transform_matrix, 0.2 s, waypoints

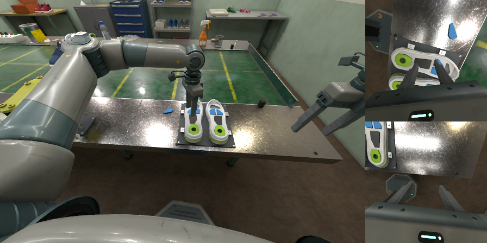R 441 -393 206, 0 0 -100, 0 -100 0, 88. L 588 32 101, 1 -1 -100, 89 46 0, 54. Base. Head 8 49. Camera 132 9 543, 64 9 -76, 14 -99 0
right matrix: 1.000 -0.001 0.000 0.441 -0.001 -1.000 0.000 -0.393 0.000 0.000 -1.000 0.206; gripper: 0.088
left matrix: -0.458 0.889 0.007 0.588 0.889 0.458 -0.006 0.032 -0.008 0.003 -1.000 0.101; gripper: 0.054
base: 0.000 0.000 0.000
head: 0.140 0.863

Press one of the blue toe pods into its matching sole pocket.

right matrix: 1.000 -0.001 0.000 0.441 -0.001 -1.000 -0.002 -0.393 0.000 0.002 -1.000 0.206
left matrix: -0.612 0.791 0.006 0.622 0.791 0.612 -0.003 0.101 -0.006 0.003 -1.000 0.098
head: 0.138 0.862
